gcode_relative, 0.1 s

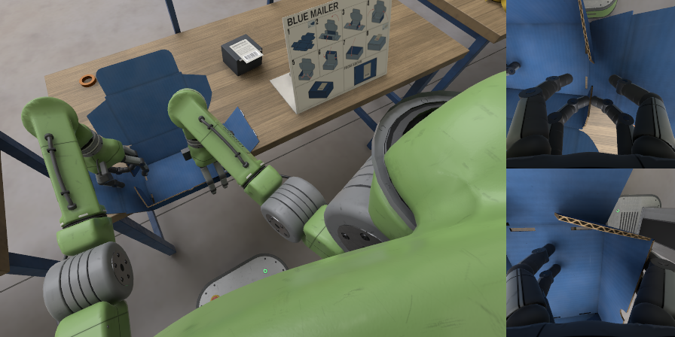R 432 -76 825, -14 1 -99, -99 0 14, 103, tips 19 -60 147, 18 59 146, -18 60 147, -18 -59 147. L 515 126 871, -4 -14 -99, 4 99 -14, 53, tips 19 34 147, 18 -34 147, -18 -7 143, -18 7 143. Base. Camera 84 -30 1485, 40 -22 -89, -48 -88 0

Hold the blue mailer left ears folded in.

T1 G91 G1 X0.0 Y0.0 Z0.0 A0.0 B0.0 C0.0 S103.8
T2 G91 G1 X-5.7 Y-0.4 Z-5.0 A-0.1 B0.7 C-0.1 S52.8
